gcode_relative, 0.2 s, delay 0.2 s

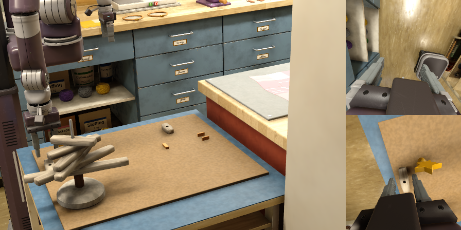R -69 -425 65, 0 -1 -100, 100 0 0, 44. L 398 503 129, 0 0 -100, 0 -100 0, 94. Base. Camera -216 -1813 737, 34 85 -40, 92 -39 -5

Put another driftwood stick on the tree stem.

T1 G91 G1 X-0.4 Y-0.3 Z-9.4
